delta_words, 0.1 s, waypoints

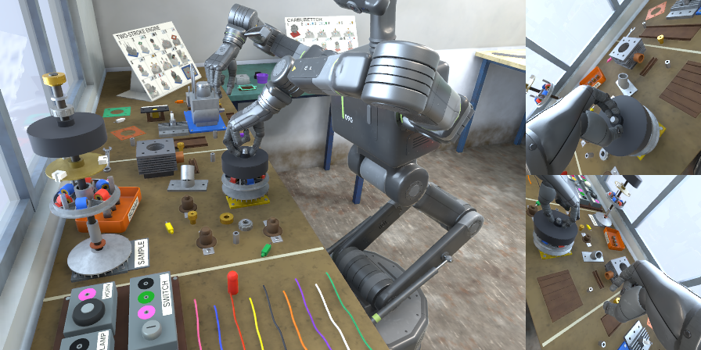R -111 350 1103, 0 100 -1, -63 0 -78, 11, tips 15 28 124, 15 65 125, 6 43 74, -10 40 66, -21 39 59. L -37 420 854, 0 100 0, 100 0 -7, 20, tips 15 -31 124, 24 -65 125, 6 -66 125, -10 -43 56, -22 -42 51. Base. Camera 555, 1 50 87, 100 -1 0

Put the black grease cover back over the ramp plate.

R right 0 cw 1 open 1t500500500i501499500m500500500r500500500l500500500 L down 14 tipaway 0 close 14t502490497i499506498m500503499r500500500l501501501 B501500500
